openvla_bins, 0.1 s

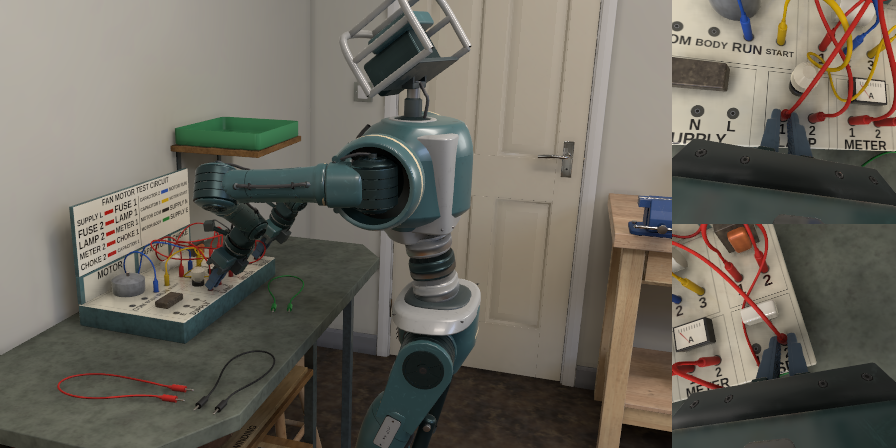R -221 81 2021, -52 73 45, 41 -24 88, 11. L -309 148 1780, -52 71 47, 46 -23 86, 11. Base. Camera 701, 1 -96 -27

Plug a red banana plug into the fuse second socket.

128 128 128 128 128 128 0 128 128 128 128 128 128 0 128 128 128
